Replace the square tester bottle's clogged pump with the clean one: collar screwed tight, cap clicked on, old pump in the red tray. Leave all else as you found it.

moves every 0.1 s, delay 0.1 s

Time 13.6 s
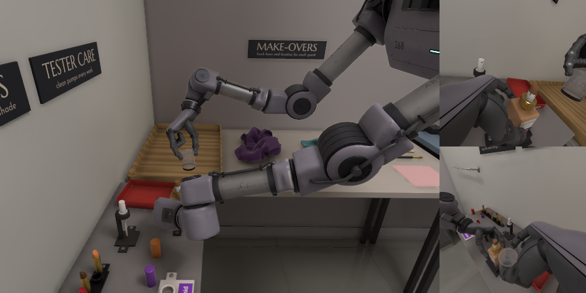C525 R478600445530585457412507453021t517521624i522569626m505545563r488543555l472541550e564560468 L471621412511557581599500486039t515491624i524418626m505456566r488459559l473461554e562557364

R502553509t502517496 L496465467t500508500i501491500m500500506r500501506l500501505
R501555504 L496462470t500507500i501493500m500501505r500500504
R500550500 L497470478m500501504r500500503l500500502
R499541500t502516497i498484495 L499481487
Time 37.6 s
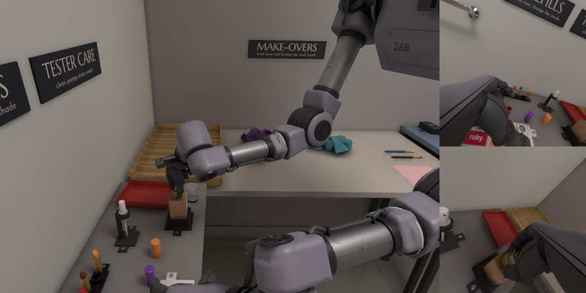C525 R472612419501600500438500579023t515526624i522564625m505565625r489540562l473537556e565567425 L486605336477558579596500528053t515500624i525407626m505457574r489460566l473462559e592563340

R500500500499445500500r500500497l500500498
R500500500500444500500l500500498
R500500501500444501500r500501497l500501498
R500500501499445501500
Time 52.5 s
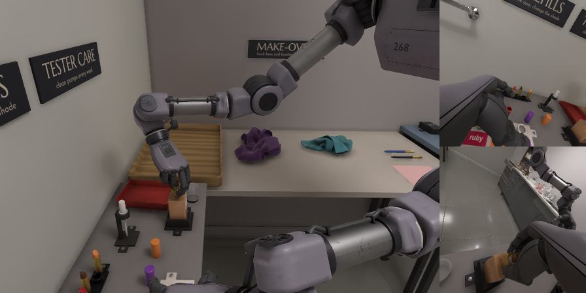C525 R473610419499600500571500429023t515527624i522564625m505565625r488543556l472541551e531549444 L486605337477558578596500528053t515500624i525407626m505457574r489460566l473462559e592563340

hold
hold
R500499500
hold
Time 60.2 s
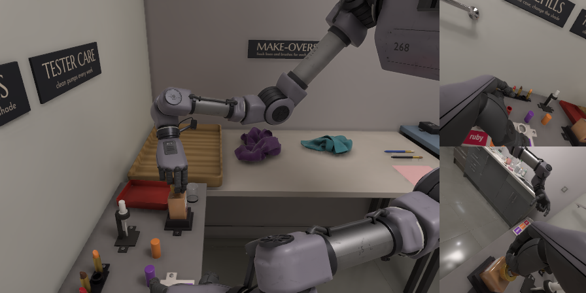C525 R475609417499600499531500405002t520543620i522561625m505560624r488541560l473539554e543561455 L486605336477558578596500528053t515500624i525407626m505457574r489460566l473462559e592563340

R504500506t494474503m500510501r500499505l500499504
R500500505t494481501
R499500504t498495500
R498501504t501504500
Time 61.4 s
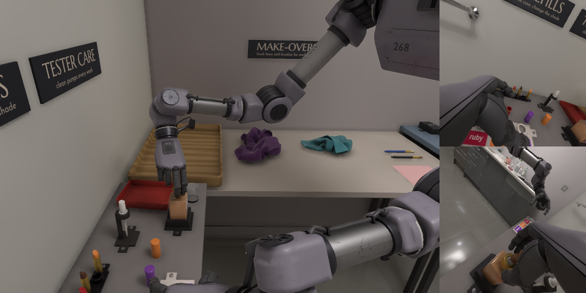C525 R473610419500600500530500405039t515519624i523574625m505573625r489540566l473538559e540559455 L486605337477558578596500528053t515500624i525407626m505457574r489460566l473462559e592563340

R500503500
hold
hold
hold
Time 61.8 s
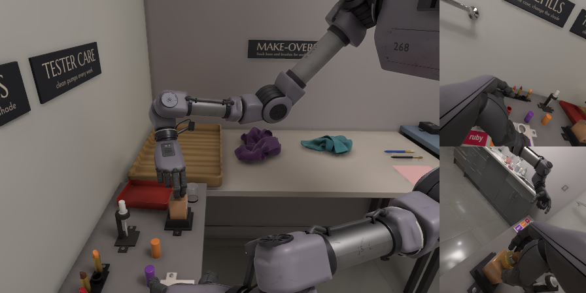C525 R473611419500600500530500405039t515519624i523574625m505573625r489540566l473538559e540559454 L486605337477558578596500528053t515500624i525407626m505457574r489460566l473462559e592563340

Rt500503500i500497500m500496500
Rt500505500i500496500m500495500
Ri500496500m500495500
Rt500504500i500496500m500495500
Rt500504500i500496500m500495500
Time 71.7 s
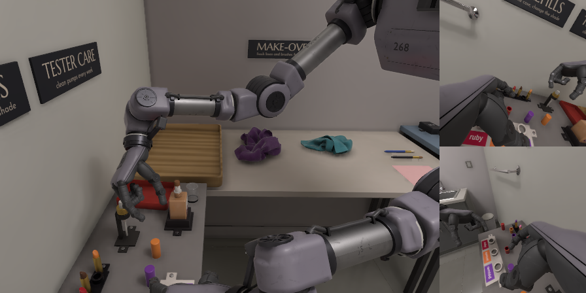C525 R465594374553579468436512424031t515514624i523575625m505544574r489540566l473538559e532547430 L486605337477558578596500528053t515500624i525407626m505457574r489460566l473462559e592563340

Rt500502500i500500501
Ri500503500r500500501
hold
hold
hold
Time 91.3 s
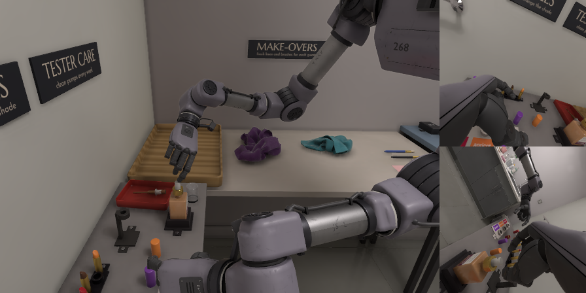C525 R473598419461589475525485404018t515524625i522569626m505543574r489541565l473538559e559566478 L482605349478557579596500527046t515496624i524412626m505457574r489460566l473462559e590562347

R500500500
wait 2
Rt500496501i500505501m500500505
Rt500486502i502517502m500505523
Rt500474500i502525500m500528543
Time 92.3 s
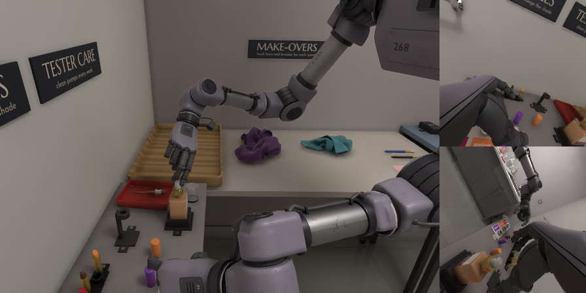C525 R473598419461589475525485404090t515492624i526603625m505591626r489540566l473538559e559566478 L482605349478557579596500527046t515496624i524412626m505457574r489460566l473462559e590562347

hold
Rt500501501i500496501m500498500
R500501500501499500500t500505501i499493501m500492500
R500501500501498499500t500508502i499491501m500490500
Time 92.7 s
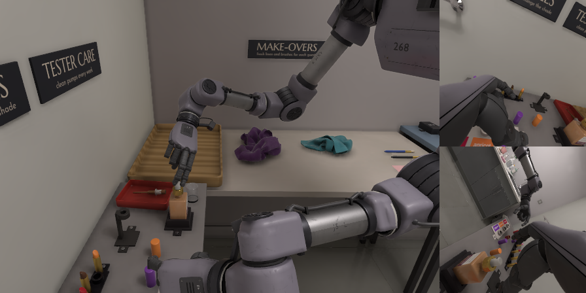C525 R473598419461589475525485404096t515488623i526604625m505605626r489540566l473538559e559566478 L482605349478557579596500527046t515496624i524412626m505457574r489460566l473462559e590562347

R499502499502496498500t500510501i499490500m500490500
R499502500504494497500t500511501i499490500m500490500
R499503500505492496500t500508500i499490500m500489500
R499504500506491495500i499490500m500489500
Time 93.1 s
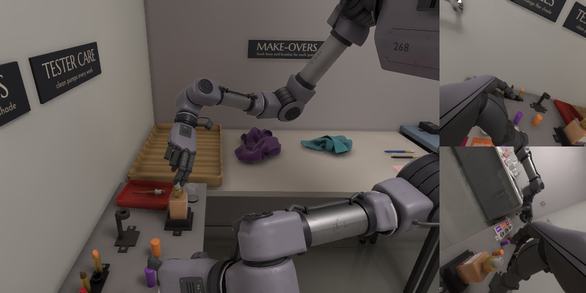C525 R473600419465591477531488406072t515502627i524589626m505589626r489540566l473538559e555565474 L482605349478557579596500527046t515496624i524412626m505457574r489460566l473462559e590562347

R499504500507490494500t500502498i499490500m500489500
R499504499507490494500t500505500i499490500m500489500
R499505499507490494500t500508500i499490500m500495500
R499505499507490494500t500510500i499494500m500495500
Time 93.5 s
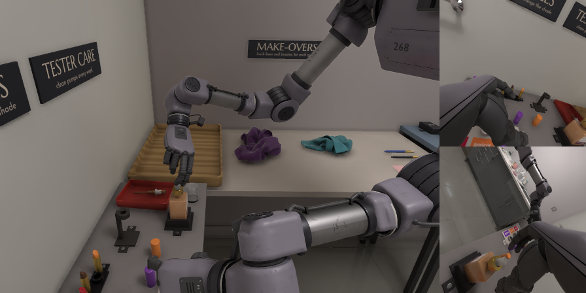C525 R473602419476595481543493410054t515507625i523576626m505575626r489540566l473538559e547563466 L482605349478557579596500527046t515496624i524412626m505457574r489460566l473462559e590562347

R499505500508489494500t500510500i500496500m500496500
R498506500508489494500t500510500
R499507499507490494500t500501499i500498499
R499508499507490494500t500505499i500497499m500496499r500500499l500500499
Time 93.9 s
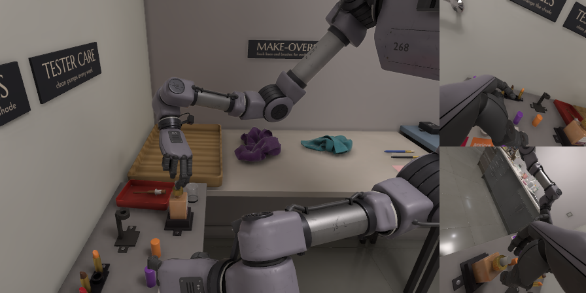C525 R473604419487598488556497417037t515519625i523570626m505571626r489540566l473538559e540558456 L482605349478557579596500527046t515496624i524412626m505457574r489460566l473462559e590562347

R499509499507490494500t500503500i500501500m500500499r500499500l500500501
R499510498507490494500t500502500i500501500m500500499r500499500l500500501
R499511499506492495500t500506499i500498499m500498499r500500499l500500499
R499511499505494496500t500502500i500501500m500501501r500501500l500500499
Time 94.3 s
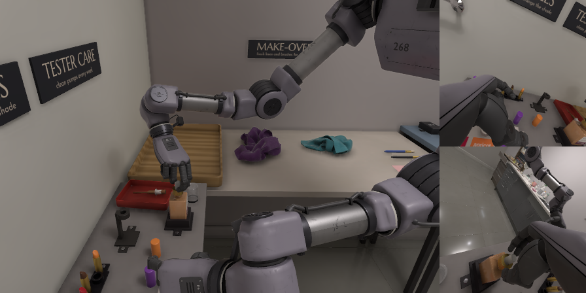C525 R473608419496600495566499425033t515521624i523570625m505570625r489540566l473538560e534553449 L482605349478557579596500527046t515496624i524412626m505457574r489460566l473462559e590562347

R500508500503496498500l500500501
R500505499502497499500r500500501l500500501
R500503500
hold
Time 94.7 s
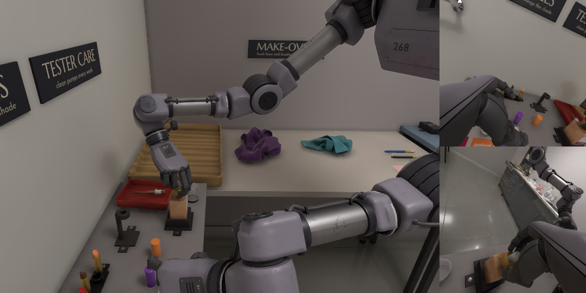C525 R473611419500600500571500430032t515523624i523571625m505571625r489540566l473538560e530548443 L482605349478557579596500527046t515496624i524412626m505457574r489460566l473462559e590562347

hold
hold
Rt500503500i500497500m500496500
R500500501500501500500t500505500i500496500m500495500
R500500501500503500500i500496500m500495500
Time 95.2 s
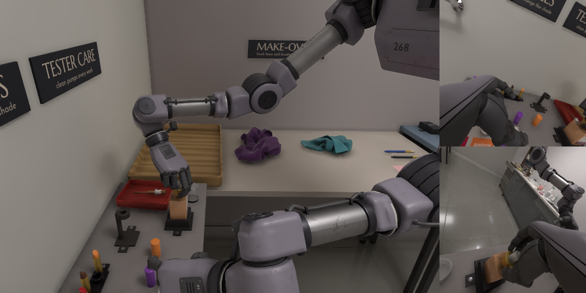C525 R473611419500600500571500430031t515524624i523570625m505570626r489540566l473538560e530548443 L482605349478557579596500527046t515496624i524412626m505457574r489460566l473462559e590562347

R500500501500506500500t500499500i500496500m500495500
R500500500500512500500t500501500i500501500m500499500
R500501500500521500500t501507499i500498500m500497499r500500499l500500499
R500501500500536500500t501514497i500496499m500496498r500500497l500500497
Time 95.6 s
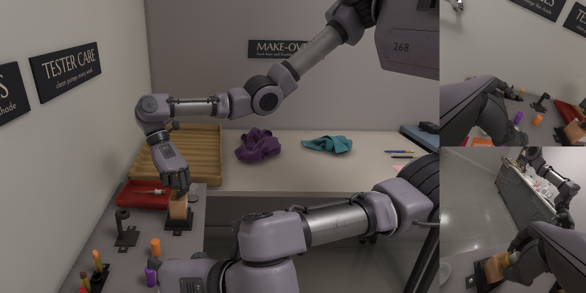C525 R472611419500600500562500421026t515525625i522567625m505566626r489540566l473538560e533553447 L482605348478557579596500527046t515496624i524412626m505457574r489460566l473462559e590562347

R501501500500548500500t501514496i500494498m500494497
R501501500500553500500t501514496i499493498m500494497r500500497l500500497
R500501499499555500500r500500497
R500501499499556500500r500500497l500500498
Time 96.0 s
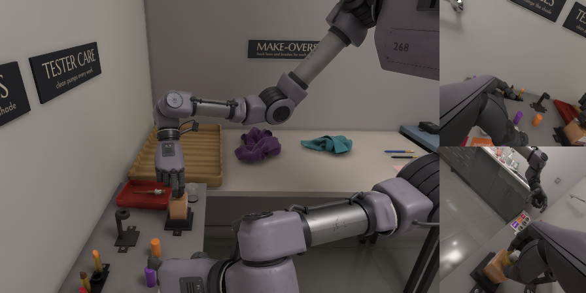C525 R472612419500600501500501400023t514528624i522566625m505565625r489540562l473538556e550565460 L482605349478557579596500527046t515496624i524412626m505457574r489460566l473462559e590562347

R500500499499555501500r500500497l500500498
R500500498500555501500
R500501499500555501500t503513496r500501497l500501498
R499501499500555501500
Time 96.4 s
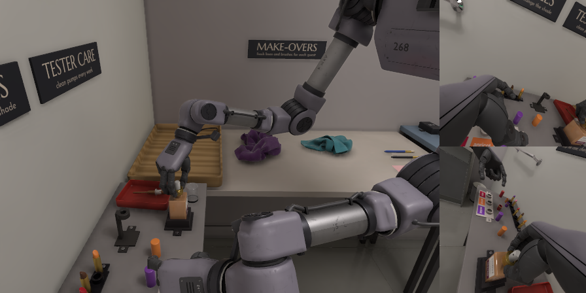C525 R473612419501600500436500423023t514528624i522566625m505565625r489540559l473538554e563572458 L482605349478557579596500527046t515496624i524412626m505457574r489460566l473462559e590562347

R499500499501555500500
R499500499501556500500t502513497r500501499l500501498
R499500499501556500500
R499500499502555501500
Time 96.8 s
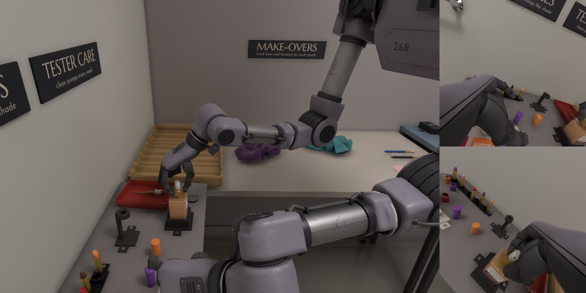C525 R472612419501600498400501500023t515528624i522566625m505565625r488542557l472539552e574574439 L482605348478557579596500527046t515496624i524412626m505457574r489460566l473462559e590562347

R499500499502554500500r500501499l500501499
R499500499502555500500
R499500500501555500500
R499500500501556500500
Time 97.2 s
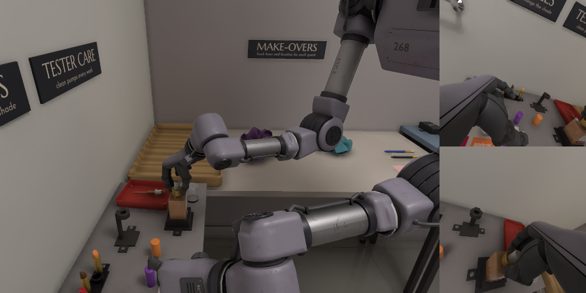C525 R472612419500600499429501570023t515528624i522566625m505565625r488543556l472540550e566568426 L482605349478557579596500527046t515496624i524412626m505457574r489460566l473462559e590562347

R499500500501556499500
R499500500501555499500
R500500500501553499500
R501500501501546499500
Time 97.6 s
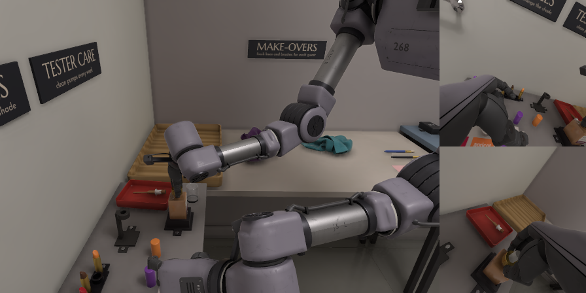C525 R472612419499600499500501600023t515528624i522566625m505565625r488543556l472540550e547556420 L482605349478557579596500527046t515496624i524412626m505457574r489460566l473462559e590562347

R501500501501536498500
R501500501500521498500
R500499501500508499500
hold
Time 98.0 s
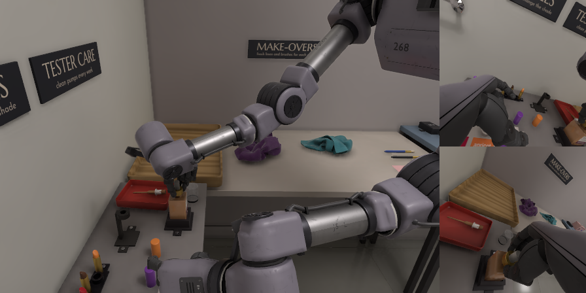C525 R472612419499600500540500591023t515528624i522566625m505565625r488543556l472540550e538547418 L482605349478557579596500527046t515496624i524412626m505457574r489460566l473462559e590562347

R500500500
hold
Rt502510498i500495499m500496499
Rt501503500i500498500m500499500
R500500500500498500500t500499500i500501500m500501500
R500500500500493500500
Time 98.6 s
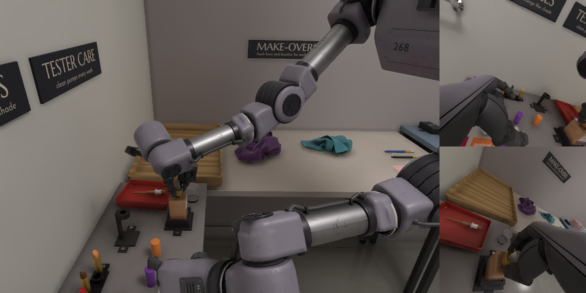C525 R472612419500600500541500591024t515527624i522566625m505565625r488543556l472540550e538547418 L482605349478557579596500527046t515496624i524412626m505457574r489460566l473462559e590562347

R500500500500486500500i500501500
R499501500500470500500t500499500i500501500m500501500
R499501500500454500500t500497500i500503500m500503500
R501501500500445500500m500504500
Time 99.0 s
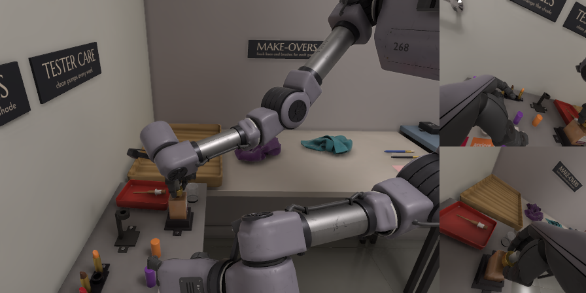C525 R472612419500600499511501599027t514525624i522568625m505567625r488543556l472540550e548556420 L482605348478557579596500527046t515496624i524412626m505457574r489460566l473462559e590562347

R501500500500444500500i500501500
R501500500500444501500i500501500r500499504l500499503
R501500499500444501500m500501500r500499505l500499504
R501501500500444501500r500499505l500499505
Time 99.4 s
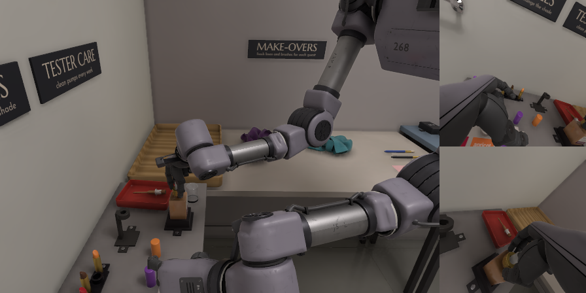C525 R472612419501600499437501578033t514523624i523570625m505570625r488542558l472539552e567569427 L482605348478557579596500527046t515496624i524412626m505457574r489460566l473462559e590562347

R500500500500443501500r500499505l500499505
R500500500500443501500r500499505l500499504
R500500500499443501500r500499504l500499503
R500500500499443500500t501500500
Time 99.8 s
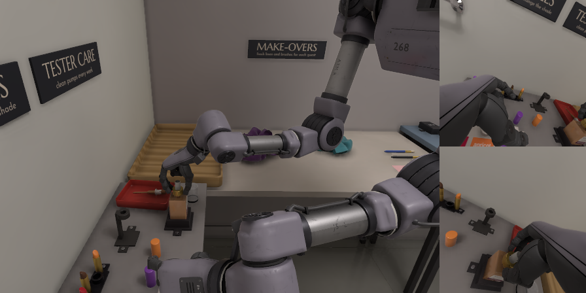C525 R472612419500600501400500509033t514523624i523571625m505571625r489541565l473538558e574574440 L482605349478557579596500527046t515496624i524412626m505457574r489460566l473462559e590562347

R500499500499443500500
R500499499499444500500
R500499499498443499500
R500499500499444499500
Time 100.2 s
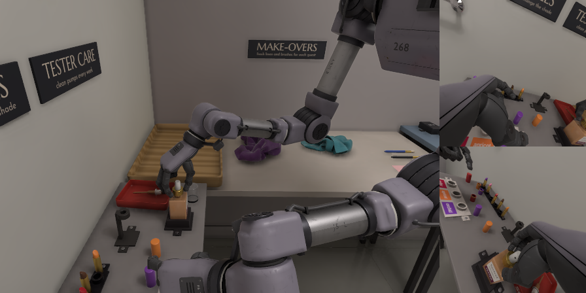C525 R473612419499600501424501435033t515523624i523571625m505571625r489540566l473538559e565573457 L482605349478557579596500527046t515496624i524412626m505457574r489460566l473462559e590562347

R500499500499442499500
R500500500499442499500
R500499500499443499500
R500499500499443499500
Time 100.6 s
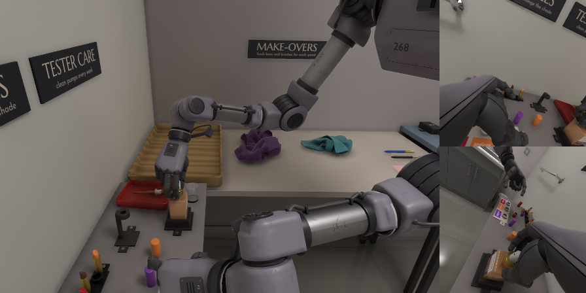C525 R473613419499600501494501400033t515523624i523571625m505571625r489540566l473538559e548564458 L482605349478557579596500527046t515496624i524412626m505457574r489460566l473462559e590562347

R500499500499444498500
R500498499499453498500
R501498499500463499500
R501499500501478499500
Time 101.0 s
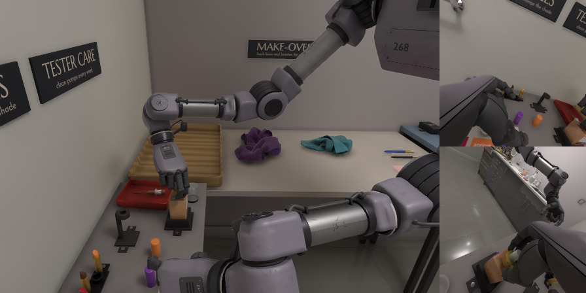C525 R472612419499600499562500421033t515523624i523571625m505571625r489540566l473538559e532550445 L482605348478557579596500527046t515496624i524412626m505457574r489460566l473462559e590562347

hold
hold
hold
Rt500501500i500498500m500499500
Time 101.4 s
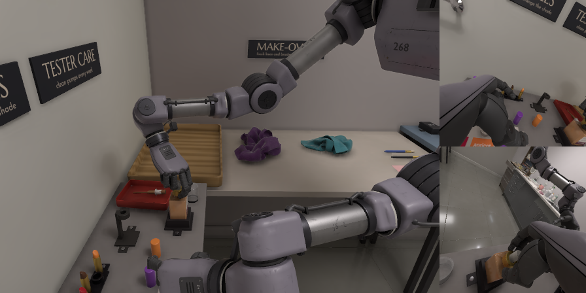C525 R473612419500600500571500430033t515523624i523571625m505571625r489540566l473538559e530548443 L482605349478557579596500527046t515496624i524412626m505457574r489460566l473462559e590562347

R500499499500501500500t500505500i500495500m500496500
R500500500500503500500m500496500
R501500500500505500500t500504500i500495500m500496500
R501500500500512500500t500499500i500499500m500496500
